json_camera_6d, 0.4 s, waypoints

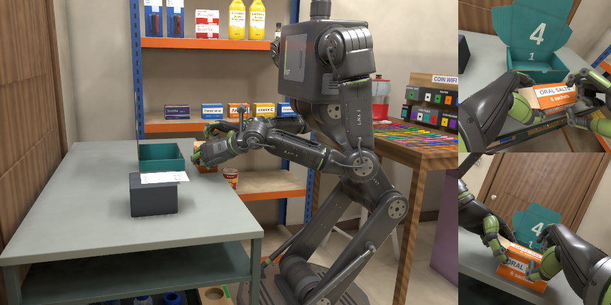R -64 -24 1231, -61 73 -31, -63 -69 -36, 27, tips 16 18 106, 16 76 107, 6 43 74, -10 40 66, -22 39 59. L -67 22 1182, -20 40 90, 97 -6 24, 54, tips 15 -12 124, 24 -81 125, 7 -81 125, -10 -40 58, -21 -40 53. Base. Camera 372, 2 -97 -26
{"right": {"position": [-0.064, -0.024, 1.231], "rotation": [0.477, 0.024, -0.879, -0.632, -0.686, -0.361], "gripper": 0.027, "thumb": [0.016, 0.018, 0.106], "index": [0.016, 0.076, 0.107], "middle": [0.006, 0.043, 0.074], "ring": [-0.010, 0.040, 0.066], "little": [-0.022, 0.039, 0.059]}, "left": {"position": [-0.067, 0.022, 1.182], "rotation": [-0.150, -0.915, 0.375, 0.969, -0.059, 0.242], "gripper": 0.054, "thumb": [0.015, -0.012, 0.124], "index": [0.024, -0.081, 0.125], "middle": [0.007, -0.081, 0.125], "ring": [-0.010, -0.040, 0.058], "little": [-0.021, -0.040, 0.053]}, "base": [0.000, 0.000, 0.000]}

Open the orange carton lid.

{"right": {"position": [-0.075, -0.022, 1.229], "rotation": [0.481, 0.023, -0.876, -0.631, -0.685, -0.364], "gripper": 0.027, "thumb": [0.016, 0.018, 0.106], "index": [0.015, 0.076, 0.108], "middle": [0.006, 0.043, 0.074], "ring": [-0.010, 0.040, 0.066], "little": [-0.021, 0.039, 0.059]}, "left": {"position": [-0.068, 0.022, 1.182], "rotation": [-0.150, -0.915, 0.374, 0.969, -0.060, 0.241], "gripper": 0.039, "thumb": [0.016, -0.030, 0.122], "index": [0.023, -0.072, 0.125], "middle": [0.006, -0.071, 0.123], "ring": [-0.010, -0.041, 0.057], "little": [-0.021, -0.041, 0.051]}, "base": [0.000, 0.000, 0.000]}
